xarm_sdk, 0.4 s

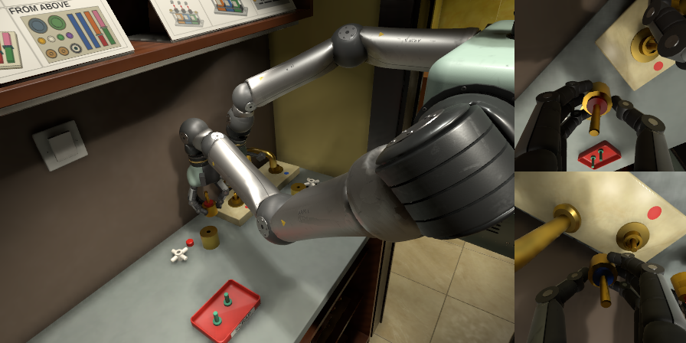R 739 -9 106, 36 2 -93, -59 78 -22, 33, tips 0 -23 144, 23 19 145, 0 28 147, -23 17 145. L 681 124 94, -2 0 -100, -64 -77 1, 34, tips 0 23 144, 23 -20 146, 0 -29 147, -23 -16 145. Base. Camera 13 564 664, 62 -60 -51, -73 -68 -9
right.set_servo_cartesian([738.7, -9.3, 105.8, -166.9, 16.9, -138.8])
right.set_gripper_position(226)
right.move_thumb(0.0, -23.2, 144.2)
right.move_index(23.0, 18.8, 145.0)
right.move_middle(0.0, 28.0, 147.2)
right.move_ring(-23.0, 16.7, 144.6)
left.set_servo_cartesian([680.9, 124.0, 94.5, 179.3, 0.7, -39.8])
left.set_gripper_position(232)
left.move_thumb(0.0, 23.1, 144.0)
left.move_index(23.0, -19.9, 145.6)
left.move_middle(0.0, -28.9, 147.4)
left.move_ring(-23.0, -16.2, 144.7)
base.move(0.0, 0.0, 0.0)

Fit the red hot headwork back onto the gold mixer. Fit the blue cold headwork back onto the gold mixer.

right.set_servo_cartesian([738.5, -9.3, 106.7, -166.9, 16.9, -138.8])
right.set_gripper_position(127)
right.move_thumb(0.0, -12.2, 140.2)
right.move_index(23.0, 16.7, 144.4)
right.move_middle(0.0, 11.7, 143.0)
right.move_ring(-23.0, 16.5, 144.1)
left.set_servo_cartesian([680.5, 123.9, 95.4, 179.3, 0.7, -39.8])
left.set_gripper_position(133)
left.move_thumb(0.0, 11.3, 140.2)
left.move_index(23.0, -16.0, 144.5)
left.move_middle(0.0, -13.2, 143.3)
left.move_ring(-23.0, -16.3, 144.3)
